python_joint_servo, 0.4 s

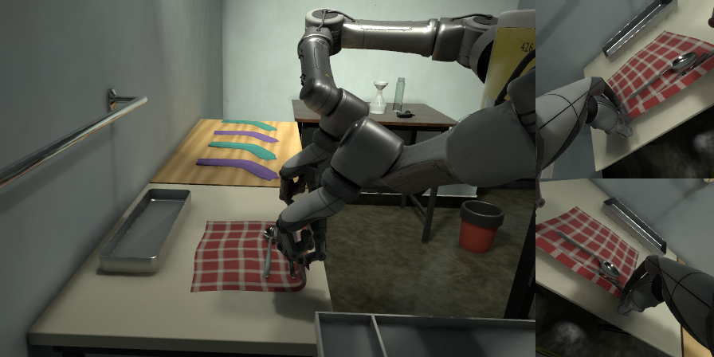R joints 88 35 -94 109 -125 73 -78, 520 -9 52, -13 -1 -99, 99 0 -13, 0, tips 19 46 123, 19 58 123, 7 49 68, -11 47 60. L joints 70 68 -99 135 31 -67 100, 523 214 50, -12 1 -99, -99 0 12, 0, tips 19 -45 123, 19 -59 124, 7 -48 68, -11 -46 60. Torso joints 699. Base. Camera 578 839 438, 2 -94 -35, -100 -4 3
right.servo_j([1.543, 0.611, -1.643, 1.898, -2.175, 1.268, -1.367])
right.gripper.move(0.000)
right.move_thumb(0.019, 0.046, 0.123)
right.move_index(0.019, 0.058, 0.123)
right.move_middle(0.007, 0.049, 0.068)
right.move_ring(-0.011, 0.047, 0.060)
left.servo_j([1.213, 1.191, -1.736, 2.353, 0.537, -1.166, 1.747])
left.gripper.move(0.000)
left.move_thumb(0.019, -0.045, 0.123)
left.move_index(0.019, -0.059, 0.124)
left.move_middle(0.007, -0.048, 0.068)
left.move_ring(-0.011, -0.046, 0.060)
torso.move(0.699)
base.move(0.000, 0.000, 0.000)

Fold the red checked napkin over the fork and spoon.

right.servo_j([1.507, 0.611, -1.628, 1.646, -1.975, 1.140, -1.657])
right.move_thumb(0.021, 0.061, 0.115)
right.move_index(0.022, 0.045, 0.116)
left.servo_j([1.292, 1.118, -1.713, 2.154, 0.841, -1.061, 1.564])
left.move_thumb(0.021, -0.062, 0.115)
left.move_index(0.022, -0.044, 0.116)
left.move_middle(0.007, -0.048, 0.069)
